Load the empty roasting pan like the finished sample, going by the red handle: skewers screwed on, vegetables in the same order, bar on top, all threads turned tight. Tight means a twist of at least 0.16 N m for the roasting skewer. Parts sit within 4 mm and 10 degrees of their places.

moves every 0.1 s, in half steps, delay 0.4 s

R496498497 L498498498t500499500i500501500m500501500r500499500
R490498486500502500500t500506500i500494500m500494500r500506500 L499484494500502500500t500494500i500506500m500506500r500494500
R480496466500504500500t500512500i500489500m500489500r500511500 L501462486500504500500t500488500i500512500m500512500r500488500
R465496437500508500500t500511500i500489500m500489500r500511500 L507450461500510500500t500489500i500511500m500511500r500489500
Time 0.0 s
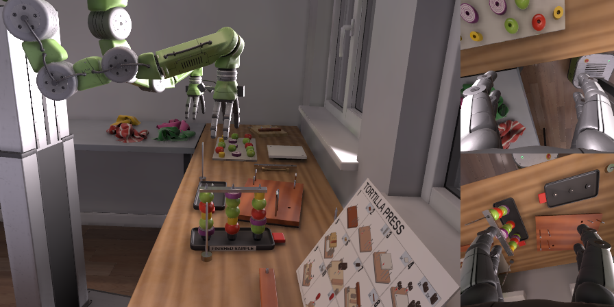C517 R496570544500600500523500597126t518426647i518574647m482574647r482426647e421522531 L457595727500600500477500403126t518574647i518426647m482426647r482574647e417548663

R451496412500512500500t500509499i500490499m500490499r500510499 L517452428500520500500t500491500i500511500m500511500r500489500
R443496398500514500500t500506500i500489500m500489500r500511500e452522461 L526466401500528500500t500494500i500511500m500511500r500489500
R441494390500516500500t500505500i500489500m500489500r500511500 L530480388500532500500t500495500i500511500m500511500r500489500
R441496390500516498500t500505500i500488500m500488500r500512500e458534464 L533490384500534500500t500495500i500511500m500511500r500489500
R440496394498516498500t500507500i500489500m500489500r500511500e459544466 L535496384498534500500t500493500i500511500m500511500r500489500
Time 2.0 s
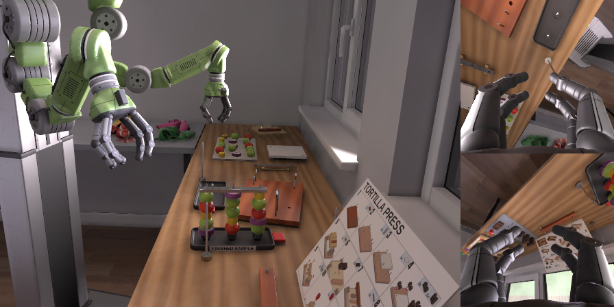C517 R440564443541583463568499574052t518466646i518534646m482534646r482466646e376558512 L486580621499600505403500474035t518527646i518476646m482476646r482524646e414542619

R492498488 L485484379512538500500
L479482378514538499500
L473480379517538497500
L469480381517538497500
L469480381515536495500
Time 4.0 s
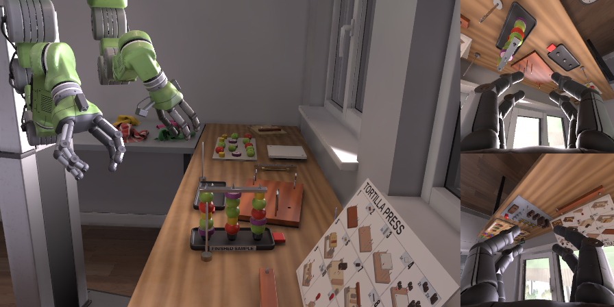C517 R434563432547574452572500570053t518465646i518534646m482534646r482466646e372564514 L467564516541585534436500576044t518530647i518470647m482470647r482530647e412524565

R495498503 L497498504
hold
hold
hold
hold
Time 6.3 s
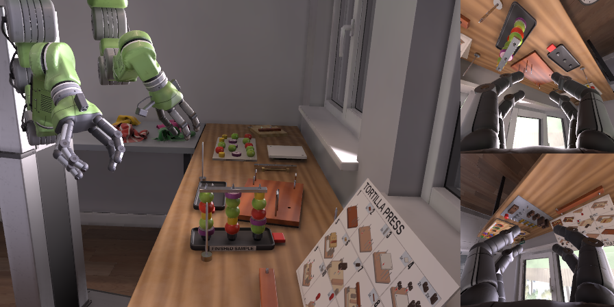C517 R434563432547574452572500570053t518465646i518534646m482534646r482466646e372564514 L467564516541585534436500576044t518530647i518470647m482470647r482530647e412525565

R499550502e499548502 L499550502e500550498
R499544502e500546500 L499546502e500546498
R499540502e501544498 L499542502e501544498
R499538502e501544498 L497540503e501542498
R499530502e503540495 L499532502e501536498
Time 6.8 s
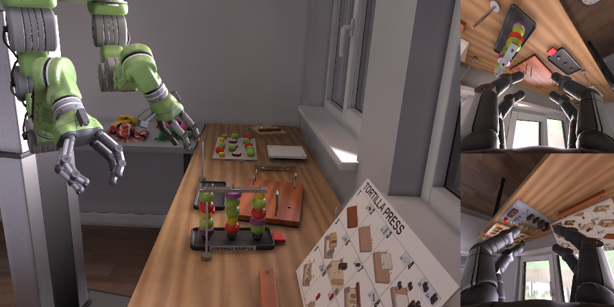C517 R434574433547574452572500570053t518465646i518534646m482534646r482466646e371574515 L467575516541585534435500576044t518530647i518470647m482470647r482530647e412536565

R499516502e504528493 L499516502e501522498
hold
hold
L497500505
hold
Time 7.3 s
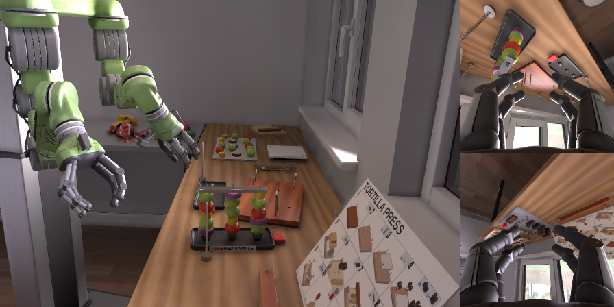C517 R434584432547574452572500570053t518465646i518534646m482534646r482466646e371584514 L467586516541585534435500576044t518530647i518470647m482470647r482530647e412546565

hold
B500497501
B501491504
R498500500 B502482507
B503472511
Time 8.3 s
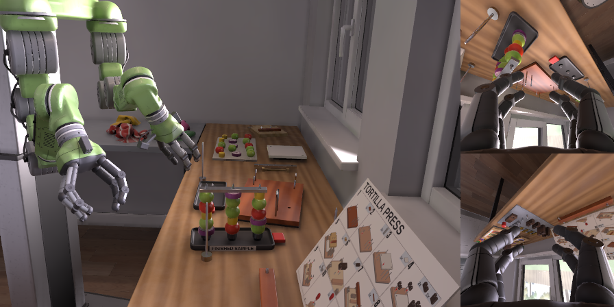C517 R436584426548574453570500571053t518465646i518534646m482534646r482466646e372585503 L468585511540585535434501575044t518530647i518470647m482470647r482530647e411546556

B507445522
B507447521
B506449520
B505453518
B504459516
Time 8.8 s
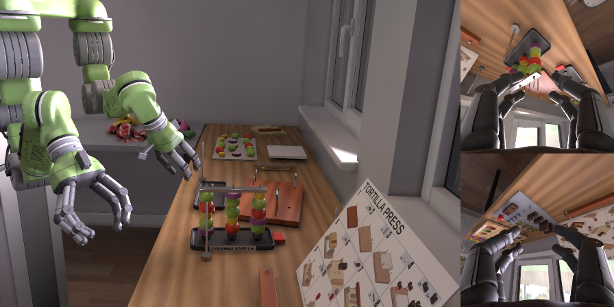C517 R444584404551574457564500576053t518465646i518534646m482534646r482466646e375585476 L469586491537585538428500570044t518530647i518470647m482470647r482530647e409546531

B504467513
B503475510
B502484506
hold
hold
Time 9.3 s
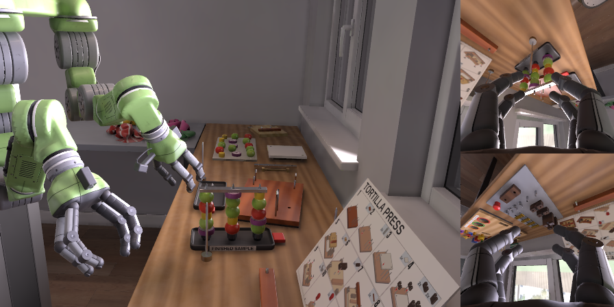C517 R453585384554574461559499581053t518465646i518534646m482534646r482466646e378585454 L472586473534585541424500565044t518530647i518470647m482470647r482530647e409546511

hold
hold
hold
hold
hold
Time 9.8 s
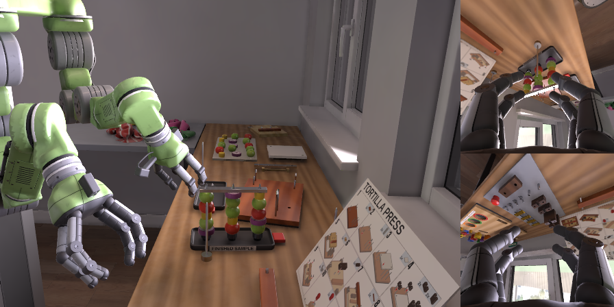C517 R456584381555574462558500582053t518465646i518534646m482534646r482466646e379585450 L473586470534585541423500563044t518530647i518470647m482470647r482530647e410546508

hold
hold
L502516510
L509540516
L515564523
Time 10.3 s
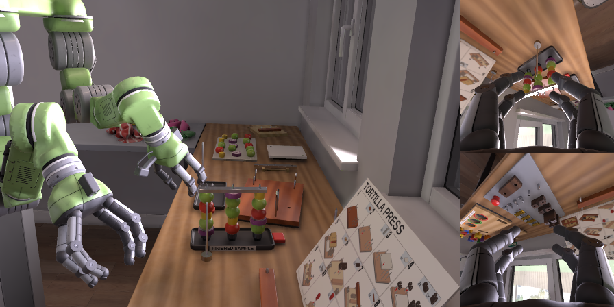C517 R456585380555574462558499582053t518465646i518534646m482534646r482466646e379585450 L473586469534585541423500563044t518530647i518470647m482470647r482530647e410546507

L519582527
L524592531
R498498502 L524596533
L524590531
L519582529e505536516
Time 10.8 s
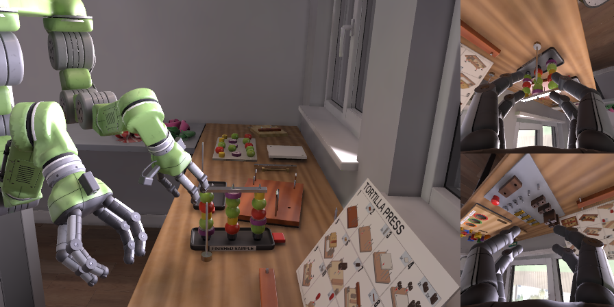C517 R455584381555574462558500582053t518465646i518534646m482534646r482466646e379585450 L476596473534585541423500563044t518530647i518470647m482470647r482530647e411555510

L515562523
L509544516
L504520508
L500504504
hold
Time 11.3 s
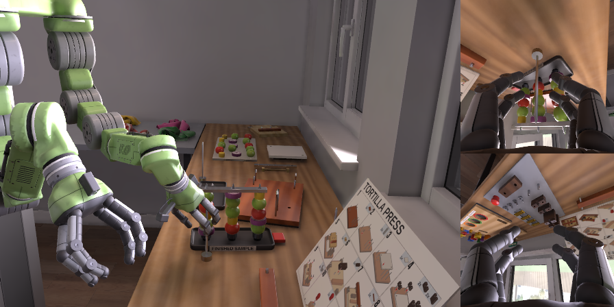C517 R456584381555574462558500582053t518465646i518534646m482534646r482466646e379585450 L482620480533585541422500563044t518530647i518470647m482470647r482530647e412567514

hold
L502514508500500502500
L509532514
L513546517
L513552517
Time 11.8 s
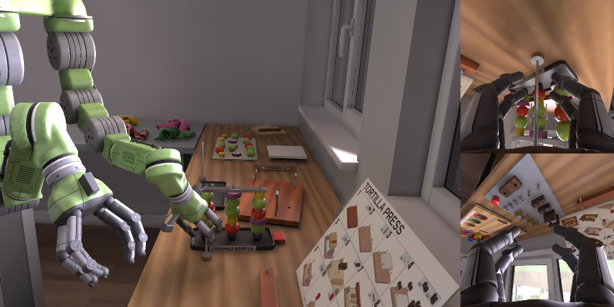C517 R455584381555574462558500582053t518465646i518534646m482534646r482466646e379585450 L483625482534585541423500563044t518530647i518470647m482470647r482530647e412569515

L509548514
L504534508
L500518504
hold
hold
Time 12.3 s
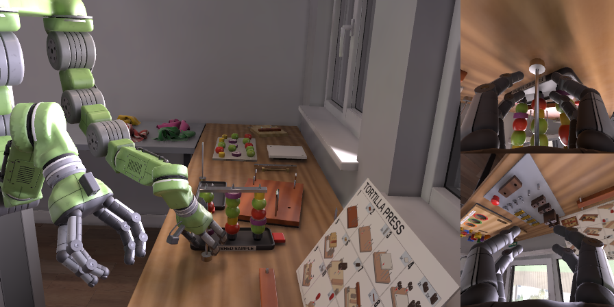C517 R456584381555574462558500582053t518465646i518534646m482534646r482466646e379585450 L487636485533585541422499563044t518530647i518470647m482470647r482530647e414572516

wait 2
L498500502t500494500i500506500m500506500r500494500
L498502502500502498500t500488500i500511500m500511500r500489500
L498502502t500487500i500512500m500512500r500488500
Lt500497499i500504499m500504499r500496499
Lt500495497i500509497m500508497r500492497
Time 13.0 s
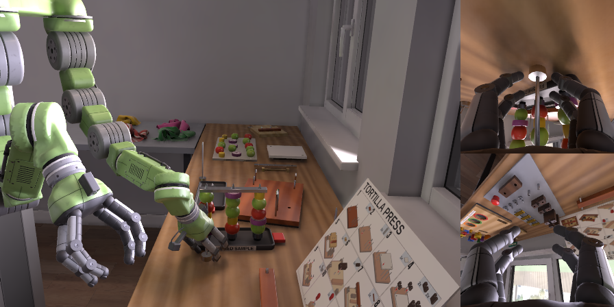C517 R456584381555574462558500582053t518465646i518534646m482534646r482466646e379585450 L487639485533585541423500563038t518527647i518473647m482473647r482527647e414573516

Lt500490495i500517493m500513494r500487494
Lt500487495i500519493m500516494r500484494
Lm500511496r500489496
Lt500486495i500520493m500507498r500493498
L498494502
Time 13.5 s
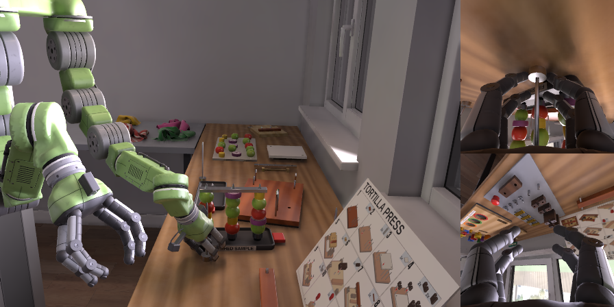C517 R456584381555574462558500582053t518465646i518534646m482534646r482466646e379585450 L487639485534585541423500564025t518520646i518479646m482486644r482514644e414573516

L498474502
L498446502
L498416502
L498394502
L498380502
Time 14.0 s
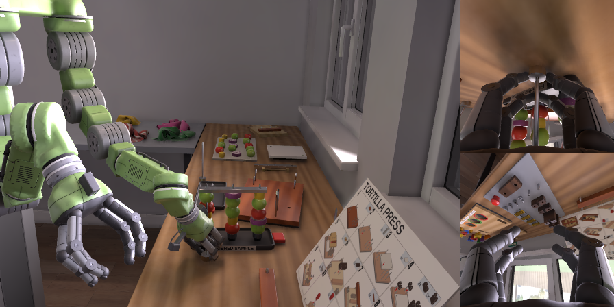C517 R456584381555574462558500582053t518465646i518534646m482534646r482466646e379585450 L487637485534585541423500564024t518520646i518480646m482494642r482506642e414573516

L498374504
L498378508
L499386514
L500412538
L499440566
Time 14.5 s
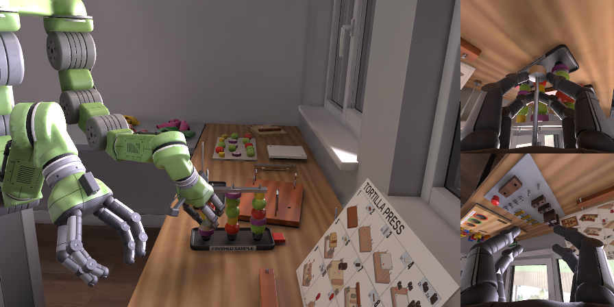C517 R455584381555574462558500582053t518465646i518534646m482534646r482466646e379585450 L487610486534585540423501564024t518520646i518480646m482494642r482506642e413565517

Re500502500 L499468596e479488557
L500488618500500500500
L500498626
L500500626
L504500624502500502500
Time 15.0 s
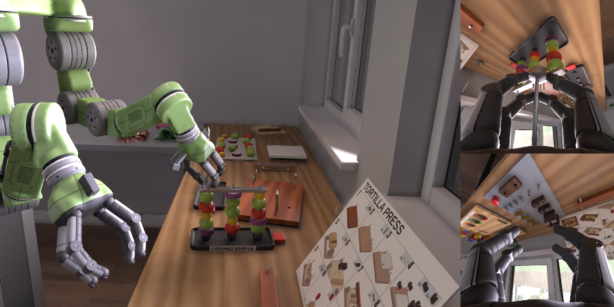C517 R456584381555574462558499582053t518465646i518534646m482534646r482466646e379585450 L487590499534585540423501564024t518520646i518480646m482494642r482506642e411557525

L506500624
L506500624502500500500
L508498626
L508498626502500500500
L508500626
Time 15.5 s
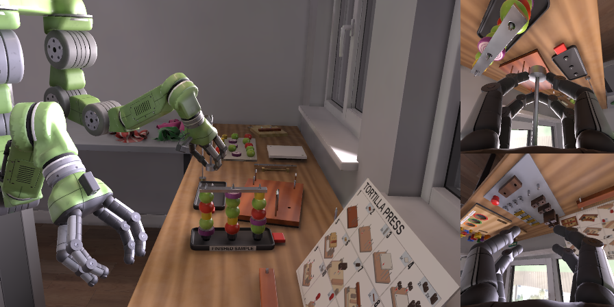C517 R455584381555574462558500582053t518465646i518534646m482534646r482466646e379585450 L488590532534585539424500565024t518520646i518480646m482494642r482506642e403563542

L508500624502502500500
L506500622
L504504618
L499514608
L496540580
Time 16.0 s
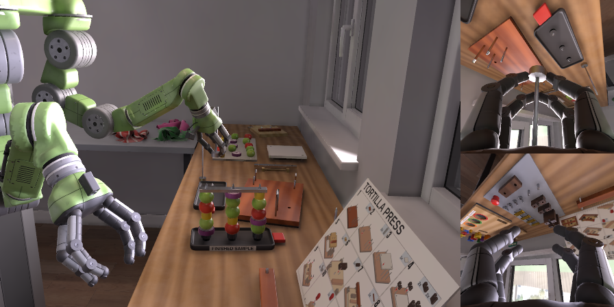C517 R455584381555574462558500582053t518465646i518534646m482534646r482466646e379585450 L491590566535585539425500566024t518520646i518480646m482494642r482506642e400568552

L492568550
L481592523
L472608505e452538496
L472612497e452534494
L478604497e464528496
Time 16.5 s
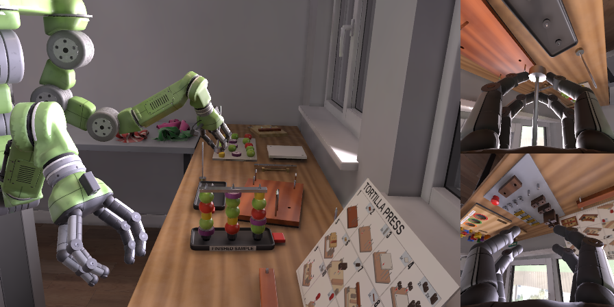C517 R456584381555574462558500582053t518465646i518534646m482534646r482466646e379585450 L491599590535585539425500566024t518520646i518480646m482494642r482506642e398573557

Re500498502 L488582499
L496556498
L498528498
L498508500
hold
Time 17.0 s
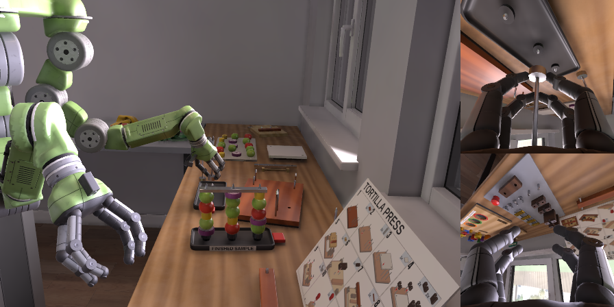C517 R455584381555574461558500582053t518465646i518534646m482534646r482466646e380585449 L486626591535585540425500566024t518520646i518480646m482494642r482506642e388581556

hold
hold
hold
hold
hold
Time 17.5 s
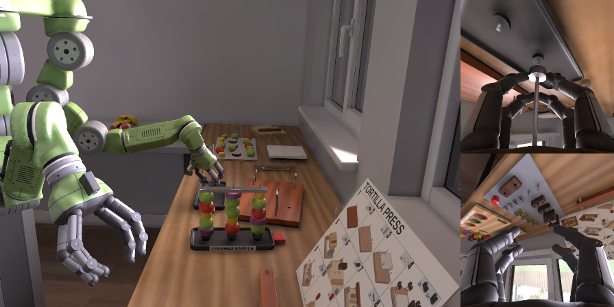C517 R456584381555574462558500582053t518465646i518534646m482534646r482466646e379585450 L486630591535585540425500566024t518520646i518480646m482494642r482506642e388582556

L498498498
hold
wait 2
L498504502
L498510502
L496514500
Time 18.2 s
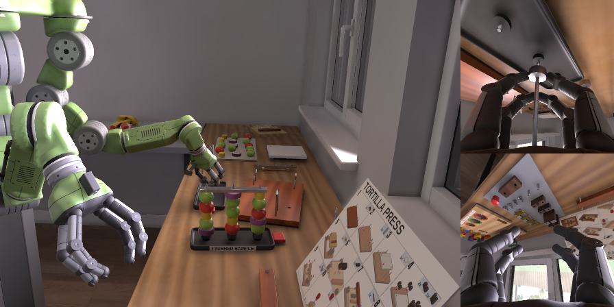C517 R456584381555574461558500582053t518465646i518534646m482534646r482466646e379585450 L486630590535585540425500566024t518520646i518480646m482494642r482506642e387582556

L496514500
L498512500
L498510500
L498508500
hold
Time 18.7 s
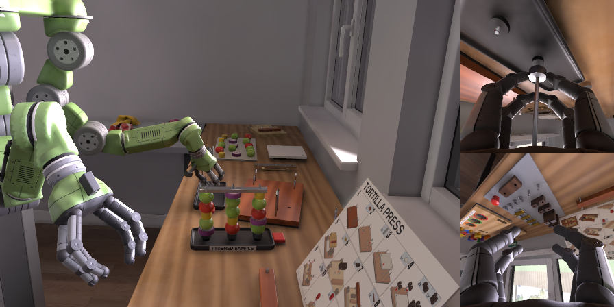C517 R456584381555574461558500582053t518465646i518534646m482534646r482466646e379585450 L485633590535585540425500566024t518520646i518480646m482494642r482506642e387583556

hold
hold
L500500500
L500500500500502500500
L500500500500510500500
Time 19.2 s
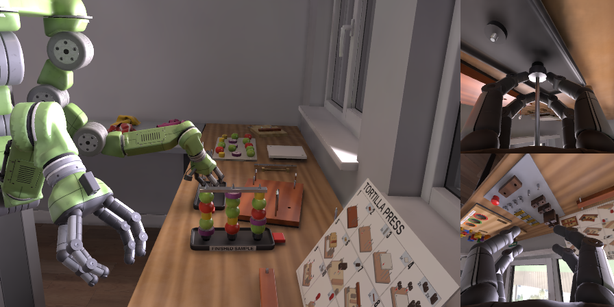C517 R456584381555574461558500582053t518465646i518534646m482534646r482466646e379585450 L485635590535585540425500566024t519520646i518480646m482494642r482506642e387584556

L500500500500518498500
L500500500500530498500
L500500498500542500500
L500500498500552500500
L500502498500556500500
L500500498500550500500
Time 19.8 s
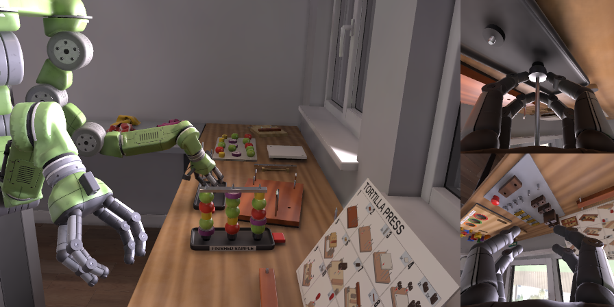C517 R455584381555574462558500582053t518465646i518534646m482534646r482466646e380585450 L486635590540585534435500576024t519520646i518480646m482494642r482506642e385584556

L500500498500538500500
L500500500500522498500
hold
hold
Lt500489497i500515495m500504499r500496499
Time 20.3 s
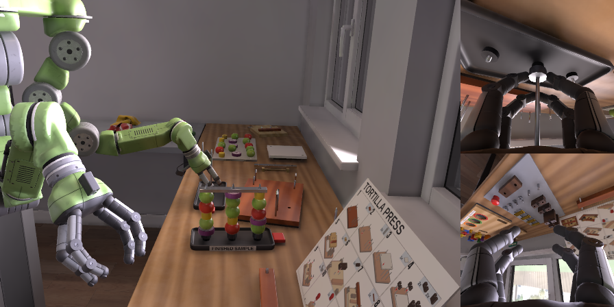C517 R455584381555574462558500582053t518465646i518534646m482534646r482466646e380585450 L486635589551585514474500596024t519520646i518480646m482494642r482506642e381584556

L500498500t500496499i500505498m500501499r500499499
Lt500501500i500499500m500499500r500501500
Li500499500m500499500r500501500
Lt500501500i500498500m500498500r500502500
Lt500502500i500498500m500498500r500502500
Lt500504500i500496500m500493501r500507501
Lt500505500i500497500m500488503r500512503
L496500502500492502500t500502500m500487503r500513503
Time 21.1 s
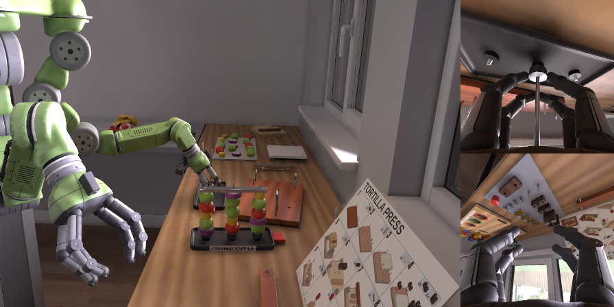C517 R456584381555574461558500582053t518465646i518534646m482534646r482466646e380585450 L487634589552585512477500597029t519523647i518478646m482492642r482508642e381584556

L496500502500482502500t500499500m500490503r500510503
L494500498496466506500m500494502r500506502
L490502496493452512500m500496501r500504501
L490504496491440516500
L490504496491436516500
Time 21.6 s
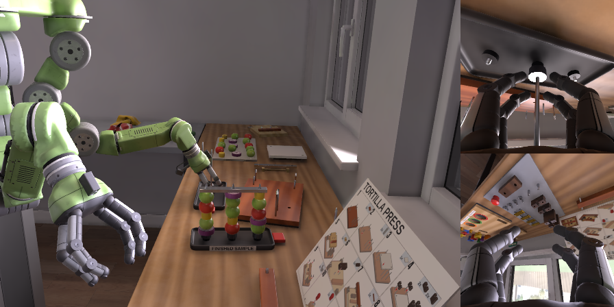C517 R456584381555574461558500582053t518465646i518534646m482534646r482466646e380585450 L486635589549585517468500595036t519526647i518475646m482478646r482522646e381584556

L494502494489444515500
L494504494487458513500
L496502496490478508500
hold
L498498500500498500500
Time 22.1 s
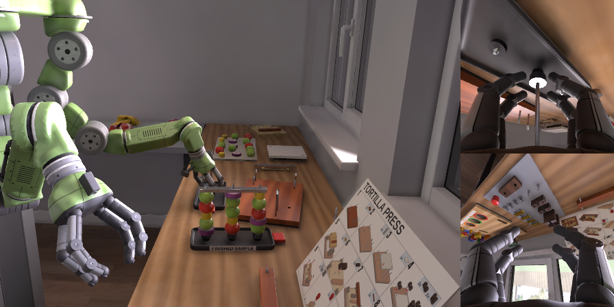C517 R456584381555574461558500582053t518465646i518534646m482534646r482466646e380585450 L484636588527592528427500569035t519525647i518475646m482475646r482525646e391582557

hold
hold
L498502502t500497500i500502500m500502500r500498500
L498504502t500495500i500505500m500504500r500496500
Lt500495500m500504500r500496500
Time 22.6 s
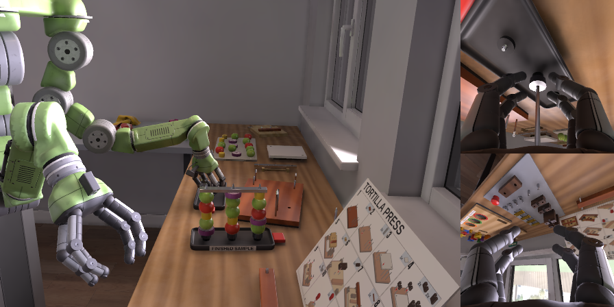C517 R455584381555574461558500582053t518465646i518534646m482534646r482466646e379585450 L483636587521594527421500561035t519525647i518475646m482475646r482525646e394581558

Lt500495500i500505500m500504500r500496500
Lt500495500i500505500m500504500r500496500
Lt500495500i500504500m500504500r500496500
Lt500495500i500505500m500504500r500496500
Lt500495500i500505500m500504500r500496500
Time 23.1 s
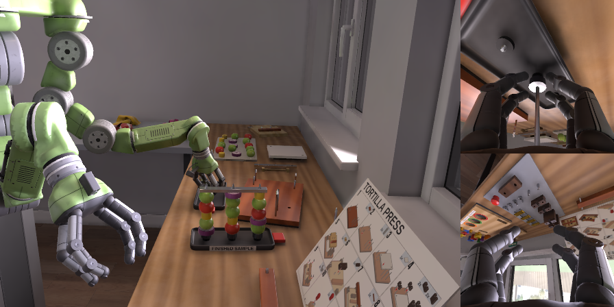C517 R456584381555574461558500582053t518465646i518534646m482534646r482466646e379585450 L483637588521594527421500561023t519519647i518480646m482479646r482521646e394582558

L498500500t500499500i500505500m500504500r500496500
Li500505500m500504500r500496500
Li500499500m500504500r500496500
Lt500501500i500499500m500504500r500496500
Lm500504500r500495500
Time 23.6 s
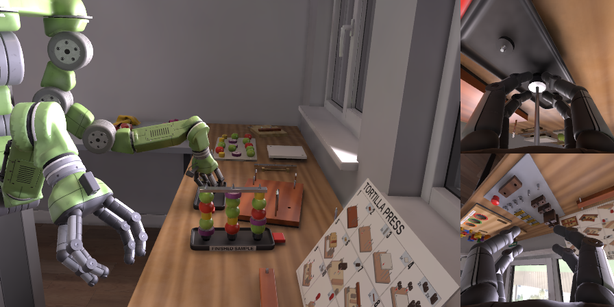C517 R455584381555574461558500582053t518465646i518534646m482534646r482466646e379585450 L483637588521594527421500561012t519513647i518486647m482485646r482515646e394582558

L498498502500504500500m500505500r500501500
L498500502500516500500t500492497i500510496m500509496r500491496
L496500502500532500500t500480491i500527486m500525486r500474486
L496500502500556500500t500476488i500533481m500530481r500468481
L496502504500574500500t499479489i500532481m500528482r500471482
L496502504500580500500t498478487i500535477m500530479r500468479
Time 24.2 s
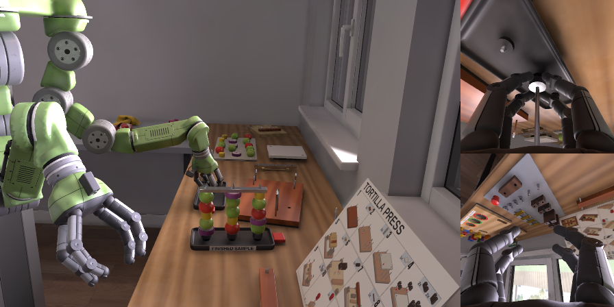C517 R456584381555574461558500582053t518465646i518534646m482534646r482466646e379585450 L483637588521594526422500563013t519515647i518486647m482490647r482512647e393582558

L496502504500582500500t498476484i500538472m500533475r500465475
L498502506498582502500t498475483i500539470m500535474r500463473
Re500502500 L498502506500584502500e521484517
L500502506500584502500r500464474
L500502504500582502500
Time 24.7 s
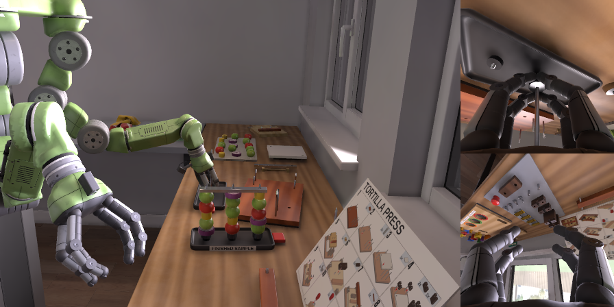C517 R455584381555574462558500582053t518465646i518534646m482534646r482466646e380585450 L483637588534594508479500598000t520506644i518492645m482496643r482506643e389582559

L500502504500582502500e544494530
Re498498502 L502502504502584502500
L502502504502584502500e554484533
L502502504502582502500
L502502504502582502500
